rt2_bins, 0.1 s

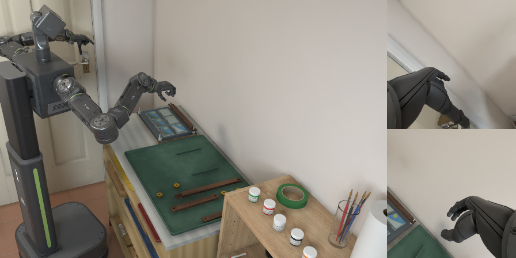R 462 -389 1158, 42 -4 -91, 91 -8 42, 29, tips 13 19 105, 20 60 105, 5 60 105, -8 34 55, -18 32 50. L 463 391 1156, 41 4 -91, -91 -8 -42, 60, tips 12 10 103, 13 -89 104, 6 -37 62, -8 -34 56, -18 -33 50. Base. Camera -579 -1677 2000, 59 62 -52, 75 -66 6

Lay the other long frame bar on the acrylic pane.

0 128 129 128 128 128 128 162 128 128 128 128 128 128 128 128 128 128 128 128 128 128 128 128 129 128 128 128 128 65 128 128 128 128 128 128 128 128 128 128 128 128 128 128 128 128 123 127
